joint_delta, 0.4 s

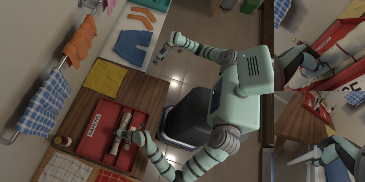R joints 30 42 -1 116 102 -110 17, 469 -232 88, 0 0 -100, 58 82 0, 43, tips 13 11 104, 18 67 105, 4 68 105. L joints 26 53 -13 111 48 -79 63, 562 336 53, 22 2 -97, -97 -10 -23, 0, tips 12 -30 104, 18 -42 105, 4 -43 105. Torso joints 202. Base. Camera 501 429 1024, 4 -38 -92, -95 -31 8

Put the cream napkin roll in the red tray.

Rt500500500i500500500m500500500 L518509489486574442508500t503482493i498513494m500505497 B500500500
